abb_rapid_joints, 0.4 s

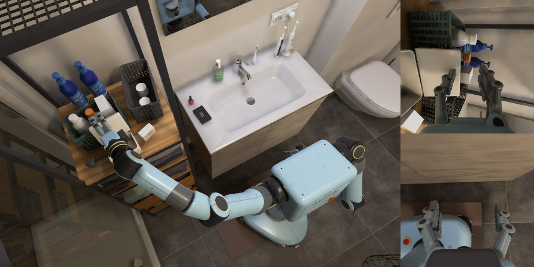R joints -34 -1 134 0 -59 -1, 278 -239 514, 50 0 -87, 1 -100 0, 104. L joints 11 137 46 -25 48 65, 531 690 1380, 95 21 -24, 24 4 97, 50. Torso joints 213. Camera 19 517 2094, 39 -15 -91, -46 -89 -5
T_ROB_R: MoveAbsJ [-34.0,-0.7,134.3,0.0,-58.9,-1.0], vmax, fine, tool0;
T_ROB_R: g_MoveTo 104.0;
T_ROB_L: MoveAbsJ [11.2,136.7,46.3,-24.8,48.0,64.9], vmax, fine, tool0;
T_ROB_L: g_MoveTo 50.5;
Set_torso [213.0];

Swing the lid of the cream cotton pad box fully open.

T_ROB_R: MoveAbsJ [-33.9,-0.7,134.3,-0.1,-58.9,-1.0], vmax, fine, tool0;
T_ROB_L: MoveAbsJ [11.0,136.7,46.2,-24.7,47.8,64.8], vmax, fine, tool0;
T_ROB_L: g_MoveTo 50.7;
